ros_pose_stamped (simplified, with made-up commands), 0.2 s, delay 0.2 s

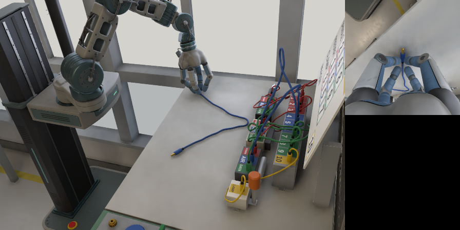R 504 194 890, 23 -18 -96, 97 15 21, 19, tips 0 -19 158, 19 0 158, 0 20 157, -19 0 158. Base. Camera 938 -900 1634, -37 72 -59, 92 38 -12
pose: {position: {x: 0.5039, y: 0.1942, z: 0.8900}, orientation: {x: 0.651, y: 0.744, z: 0.009, w: 0.148}}
gripper: {position: 0.0192}
thumb: {thumb_x: 0.0000, thumb_y: -0.0187, thumb_z: 0.1575}
index: {index_x: 0.0190, index_y: 0.0000, index_z: 0.1575}
middle: {middle_x: 0.0000, middle_y: 0.0195, middle_z: 0.1573}
ring: {ring_x: -0.0187, ring_y: 0.0000, ring_z: 0.1576}
base: {forward: 0.0000, left: 0.0000, turn_left: 0.000}

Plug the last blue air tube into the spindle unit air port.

pose: {position: {x: 0.5038, y: 0.1943, z: 0.8850}, orientation: {x: 0.651, y: 0.744, z: 0.009, w: 0.148}}
gripper: {position: 0.0171}
thumb: {thumb_x: 0.0000, thumb_y: -0.0177, thumb_z: 0.1576}
index: {index_x: 0.0171, index_y: 0.0000, index_z: 0.1565}
middle: {middle_x: 0.0000, middle_y: 0.0187, middle_z: 0.1568}
ring: {ring_x: -0.0168, ring_y: 0.0000, ring_z: 0.1566}
